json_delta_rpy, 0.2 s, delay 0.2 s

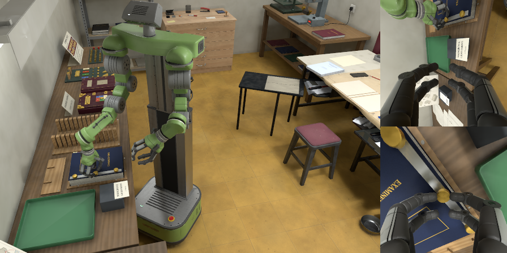R 477 -134 47, 0 -5 -100, 100 9 0, 20, tips 18 -18 132, 18 18 131, -18 17 131, -18 -17 131. L 471 185 278, 46 -59 -67, -41 52 -75, 20, tips 18 18 147, 18 -18 146, -18 -18 146, -18 18 147. Base. Camera 1285 895 1208, -72 -38 -58, -46 89 -1

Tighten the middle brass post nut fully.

{"right": {"grip": 0.02, "thumb": {"thumb_x": 0.0, "thumb_y": 13.6, "thumb_z": -8.7}, "index": {"index_x": 0.0, "index_y": -19.2, "index_z": -13.3}, "middle": {"middle_x": 0.0, "middle_y": -18.7, "middle_z": -13.0}, "ring": {"ring_x": 0.0, "ring_y": 19.0, "ring_z": -13.0}}}
